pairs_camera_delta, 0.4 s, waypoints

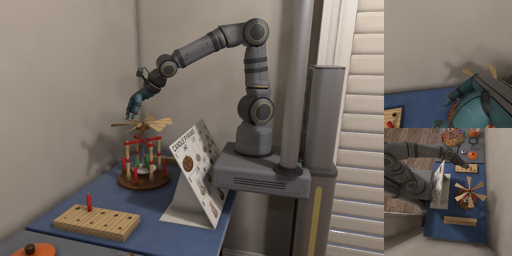R -216 -42 993, -32 93 -21, -59 -2 81, 15, tips 12 20 104, 13 59 105, 5 36 62. Base. Camera 537, 0 -97 -25

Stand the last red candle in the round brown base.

position x=-75 y=+133 z=-15 rotation rx=-1.3 ry=-23.3 rz=+6.3 grip=+1 thumb thumb_x=+0 thumb_y=+0 thumb_z=+0 index index_x=+0 index_y=+1 index_z=+0 middle middle_x=+0 middle_y=+0 middle_z=-1 | base forward=+0 left=+0 turn_left=+0.0
